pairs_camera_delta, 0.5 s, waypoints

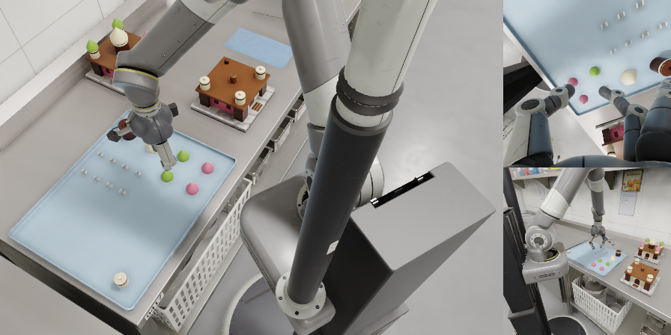R -230 -34 1084, -1 56 83, -51 -72 47, 43, tips 0 -34 175, 30 124 157, 0 32 178, -30 124 157. Base. Camera 1031, 1 -56 -83

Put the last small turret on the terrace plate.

position x=-53 y=+171 z=-71 rotation rx=-0.3 ry=-0.1 rz=+0.0 grip=+1 thumb thumb_x=+0 thumb_y=+0 thumb_z=+0 index index_x=+0 index_y=+0 index_z=+0 middle middle_x=+0 middle_y=+0 middle_z=+0 ring ring_x=+0 ring_y=+0 ring_z=+0 | base forward=+0 left=+0 turn_left=+0.0
